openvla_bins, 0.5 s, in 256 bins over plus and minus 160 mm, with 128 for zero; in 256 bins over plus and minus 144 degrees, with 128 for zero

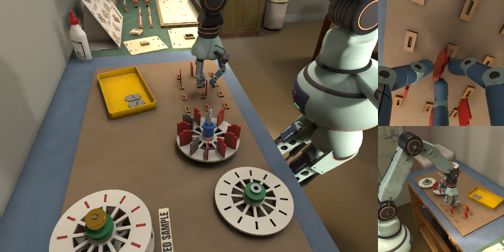R 54 -145 806, 0 75 66, -100 -3 3, 22, tips 0 -19 146, 16 9 147, -16 9 146. Base. Camera 487, 0 -75 -66

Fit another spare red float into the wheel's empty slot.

128 128 128 128 128 128 6 128 134 128 122 125 128 133 125 128 128 128 128
